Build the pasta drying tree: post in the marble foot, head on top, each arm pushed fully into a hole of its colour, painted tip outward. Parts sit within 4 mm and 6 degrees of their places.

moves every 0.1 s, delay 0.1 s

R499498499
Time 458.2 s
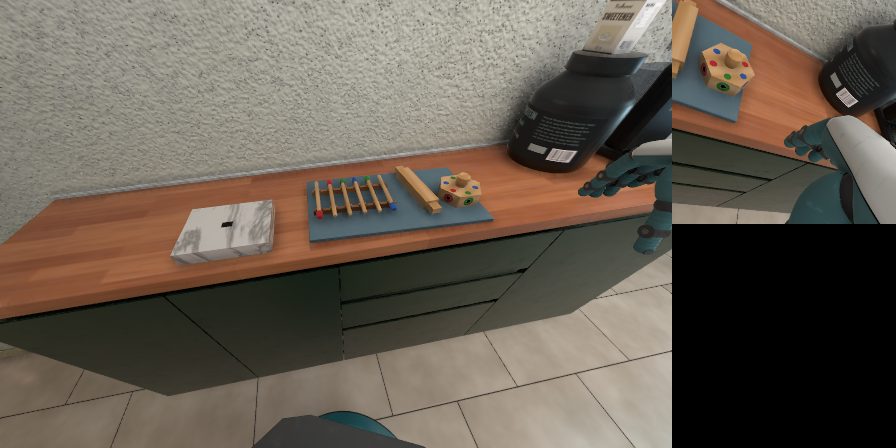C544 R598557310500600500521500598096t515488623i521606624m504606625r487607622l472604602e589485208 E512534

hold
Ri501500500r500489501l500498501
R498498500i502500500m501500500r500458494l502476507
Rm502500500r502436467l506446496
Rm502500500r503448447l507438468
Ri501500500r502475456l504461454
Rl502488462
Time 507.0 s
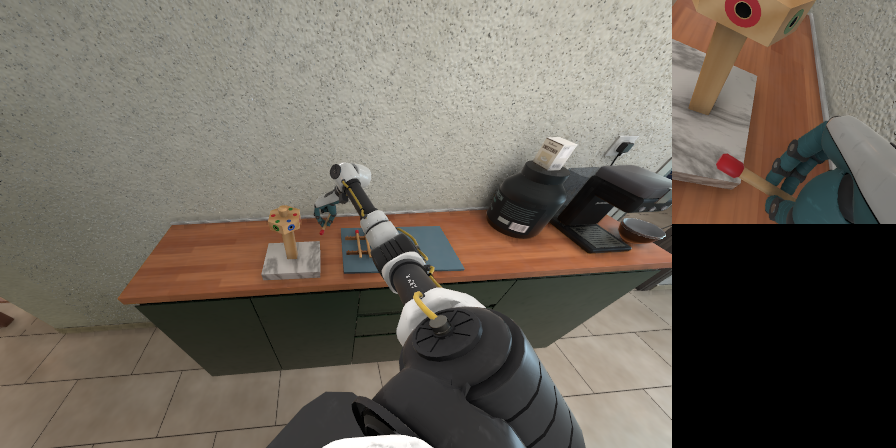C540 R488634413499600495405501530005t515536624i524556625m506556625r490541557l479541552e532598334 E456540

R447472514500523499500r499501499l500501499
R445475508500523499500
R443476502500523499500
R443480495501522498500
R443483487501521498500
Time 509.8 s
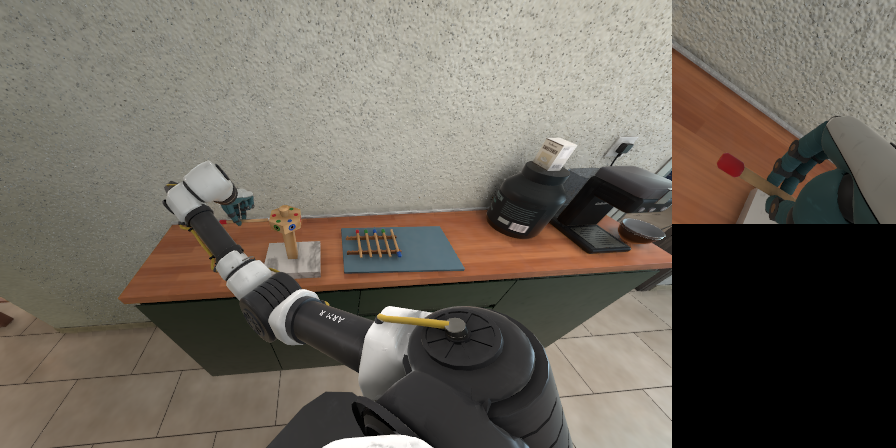C540 R425611387500600500494500600005t515536624i523556625m506556625r490543556l478542551e472597305 E456540

R505497498
R506497499
R505498499
R505498499
R505498499
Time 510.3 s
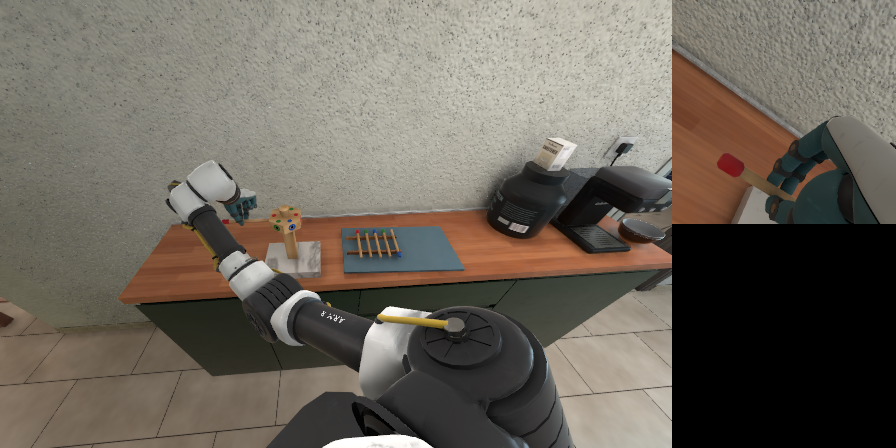C540 R428611387500600500495500600005t515536624i523556625m506556625r490543556l478542551e473598306 E456540

R506497499500500501500
R507496498500500502500
R508496498500500503500
R508496499500500503500
R508496499
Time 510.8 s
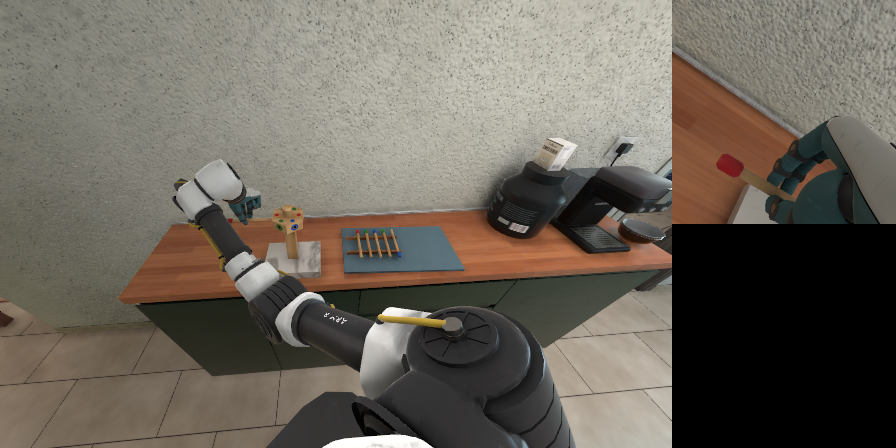C540 R431611387497600500495500600005t515536624i523556625m506556625r490543556l478542551e475600306 E456540

R507496499500501502500
R506497499
hold
hold
hold
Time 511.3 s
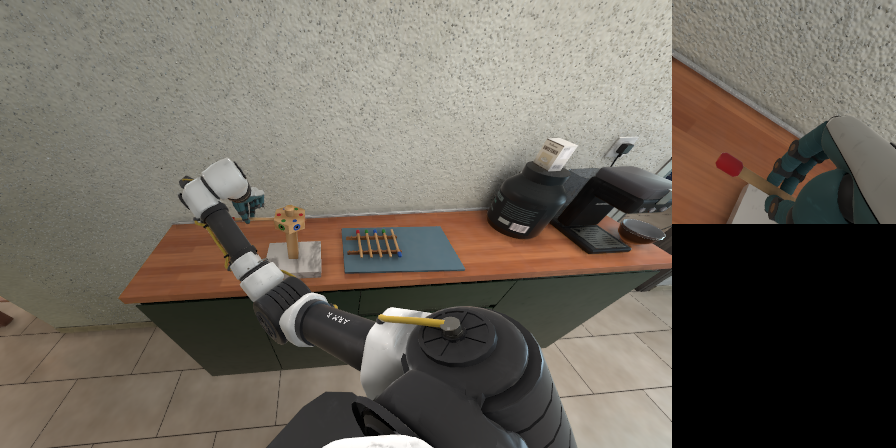C540 R433610387494600500495500600005t516536624i523556625m506556625r490543556l478542551e477602306 E456540

hold
R503498498500499500500
R504498498500498501500
R506498498
R507498499
R507498499
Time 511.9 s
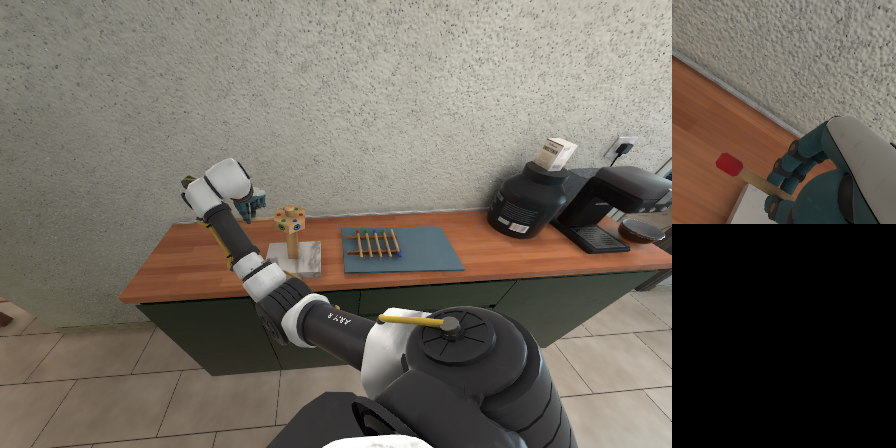C540 R434610387493600499493500600005t516536624i523556625m506556625r490543556l478542551e478603307 E456540

R507499499
hold
R504499499
hold
Rt500516494
hold
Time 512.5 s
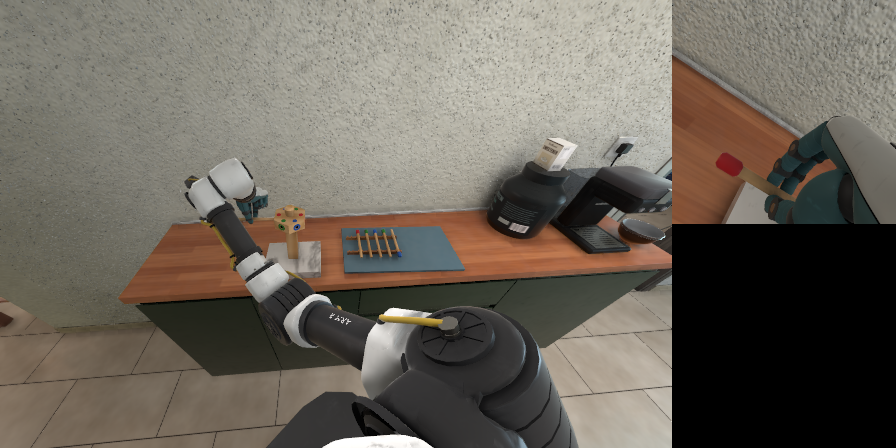C540 R435610387493600499493500600005t516536624i523556625m506556625r490543556l478542551e479604307 E456540

hold
R504498499500500501500
R505497499
R507498499500500501500
R508499499
R509499499
R508498499
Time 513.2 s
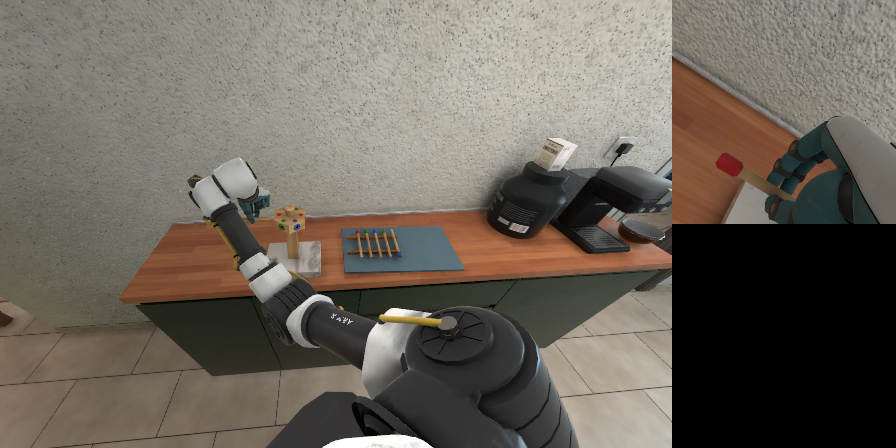C540 R437610387491600499493500600005t516536624i523556625m506556625r490543556l478542551e480605307 E456540

R508499499
R507499499
R505499499
Rt499516494i499490497
hold
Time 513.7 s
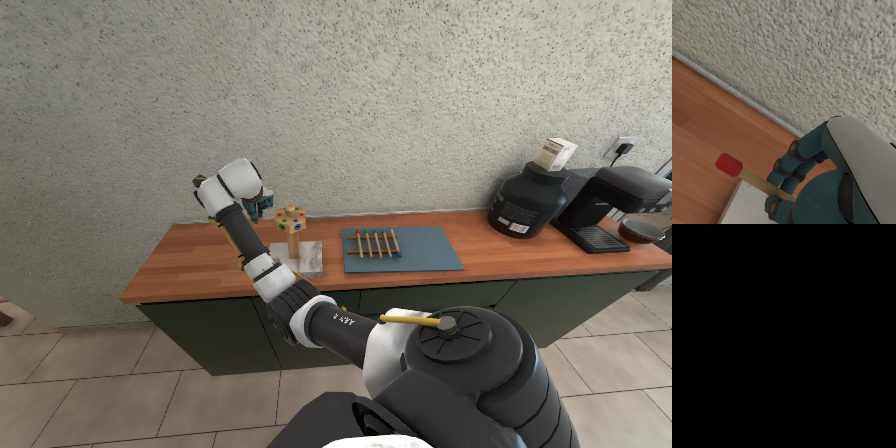C540 R439610387491600499493500600005t516536624i523556625m507556625r490543556l478542551e482606308 E456540

hold
R500499500500501499500
R498500500500502498500
R495501500500502497500
R493501500500502497500
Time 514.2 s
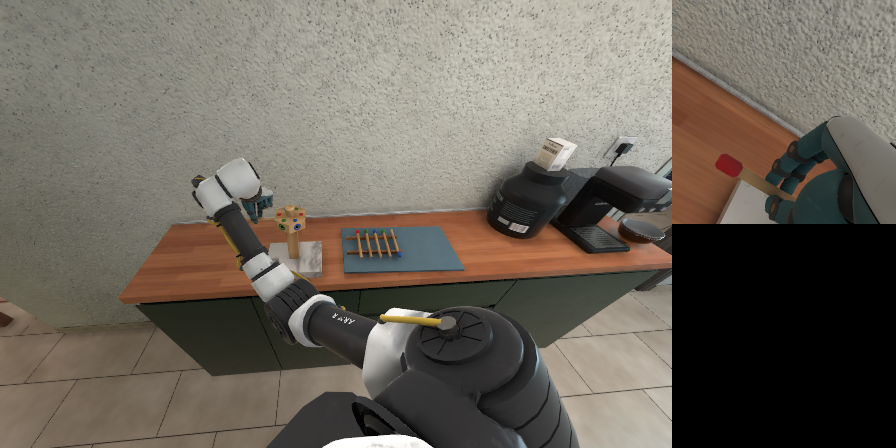C540 R438610388493600499495501600005t515536624i524556626m507556625r490543556l478542551e480605308 E456540

R493501500500502497500
R493500500t501512496i498493497m499495498
R496499499500501498500t500504499i499498499m500498499
Rt500499500i500501500m500501500
R500497498500500500500t500497500i500503500m500503500
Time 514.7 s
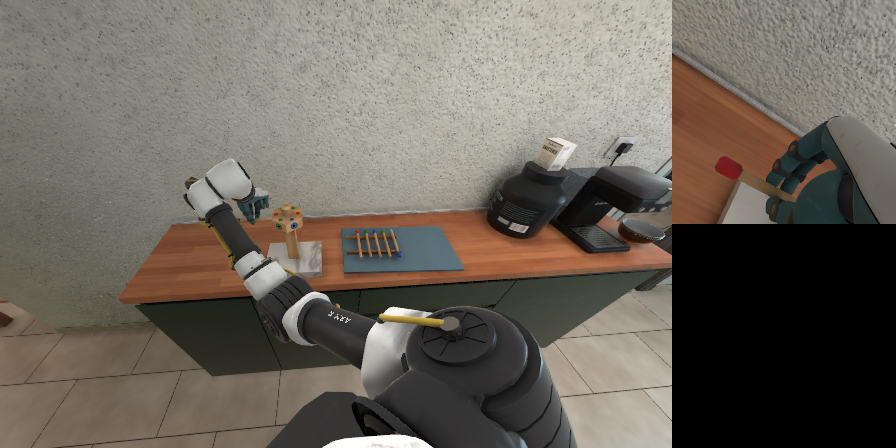C540 R436611388497600499497501600006t514535624i524556626m506557625r490543556l478542551e478603307 E456540

Rt500496500i500505500m500504500
Ri500504500
Rt501499500i500505500r500499502l500499501
Rm500501500r500498506l501497503
Rm500501500r500499504l500499504
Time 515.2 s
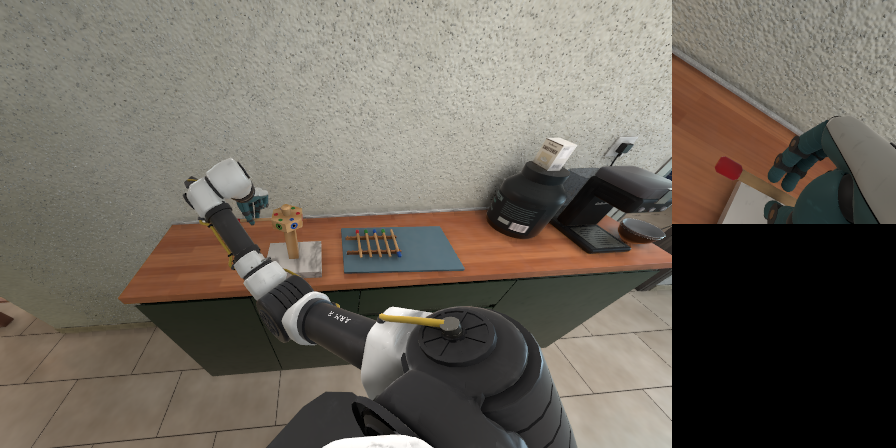C540 R436611388497600499497501600015t515532624i524562626m506561625r490542557l478541551e478602307 E456540

Ri500500499r500497504l501499503
Rt500499500r500499505l501499505
Ri500499500
Rl500500504
Rr500500502l500500502
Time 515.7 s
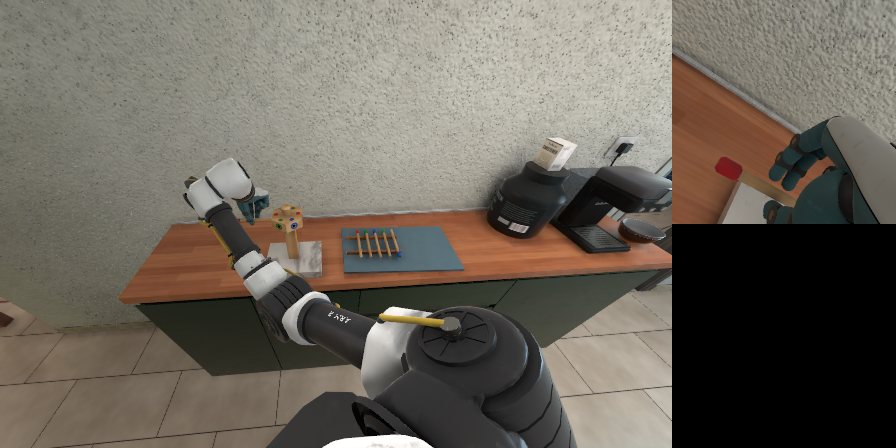C540 R436611388497600499497501600016t515531624i524562625m506562625r490540564l479539558e478602307 E456540

R500495499r500500501
R500490499
R504483502500501500500
R510476506500504499500
R521472516501509499500
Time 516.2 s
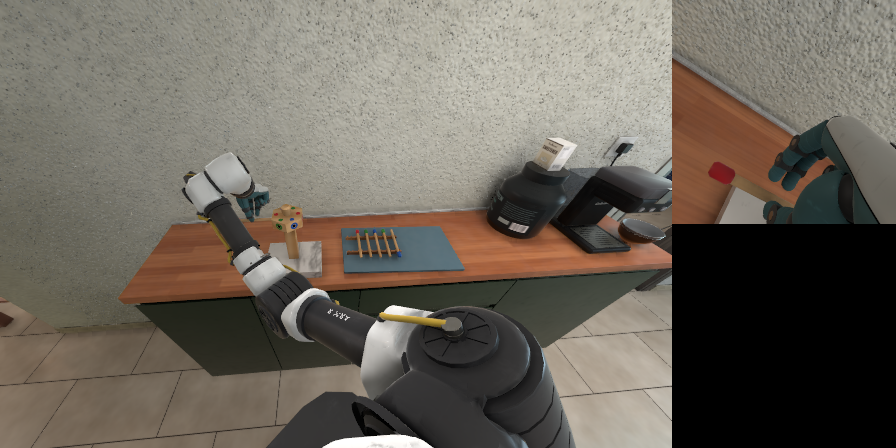C540 R437605390497600499499501600016t515531624i524562626m506562625r490540566l479539559e477599310 E456540

R533474525501515498500
R544480532500520498500
R549485532500522498500
R553494529501523498500
R555503523501524497500
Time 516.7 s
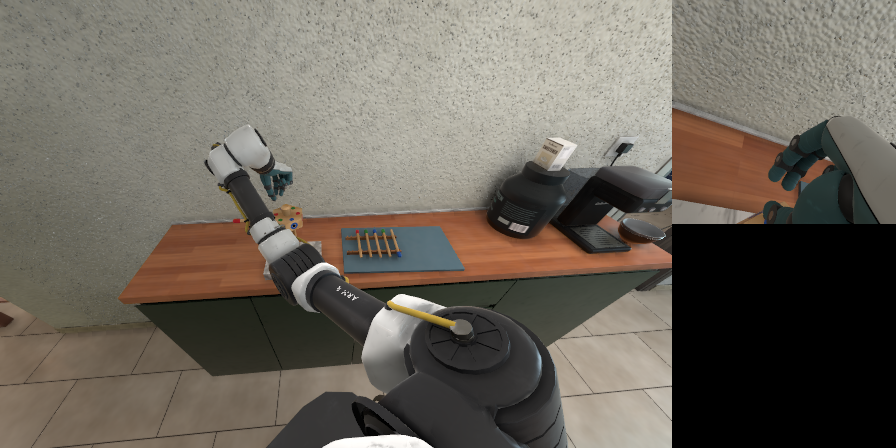C540 R456597403499600499528501596016t515531624i524562626m506562625r490540566l479539559e482592320 E456540

R556513517501524497500
R555520513501523496500
R555525509500522496500
R555527506500522496500
R554527503501521496500
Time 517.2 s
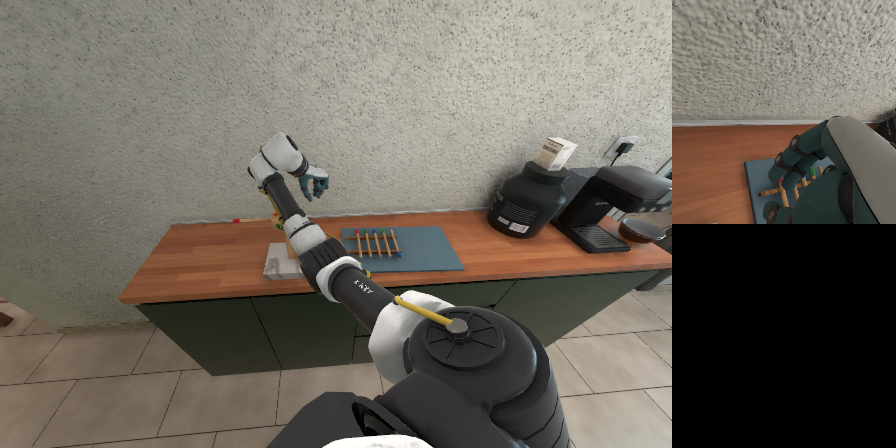C540 R484607411505600499564498577016t515531624i524562626m506562625r490540566l479539559e495595327 E456540

R555527501502521496500
R555526500502521497500
R556526499502522498500
R556526499502522498500
R555527499503521497500
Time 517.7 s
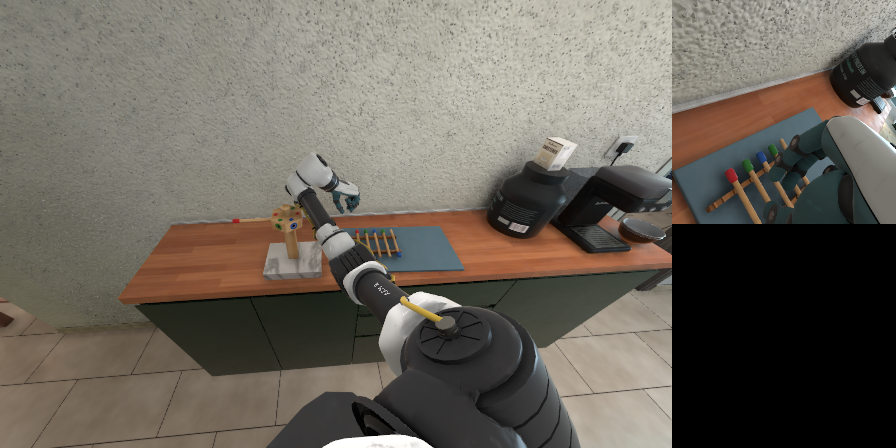C540 R515623413510600499589492544016t515531624i524562626m506562625r490540566l479539559e514602330 E456540

R553528497503521496500
R548529496503519496500
R542528495503517496500
R536525495502514496500
R530522494502511497500
